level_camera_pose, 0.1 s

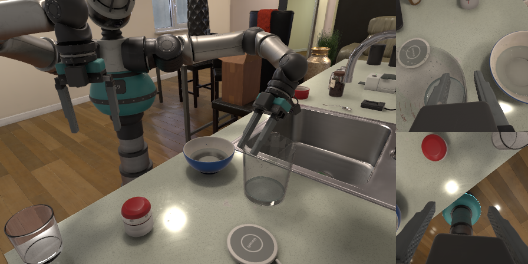R -231 224 497, 0 100 0, -100 0 -6, 80. L 113 319 544, -52 75 -40, -55 6 83, 36. Camera 437, -2 45 89, 100 4 0
R442556374500600500400500494080 L528580386448575460445506583036

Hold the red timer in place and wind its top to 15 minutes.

R442557374502600500400502498080 L530577387
